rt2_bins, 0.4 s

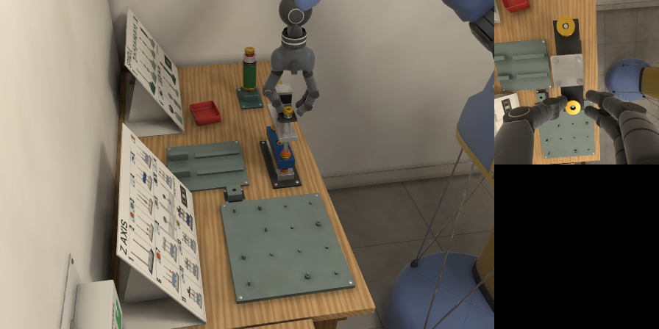R 668 -160 235, -1 -1 -100, -99 14 1, 30, tips 0 -27 177, 15 25 178, -15 25 178. Base. Camera 961 933 976, -12 -76 -64, -99 16 0

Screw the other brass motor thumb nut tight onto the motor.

0 152 144 128 129 127 128 204 128 127 128 128 128 128 128 128 128 128 128 128
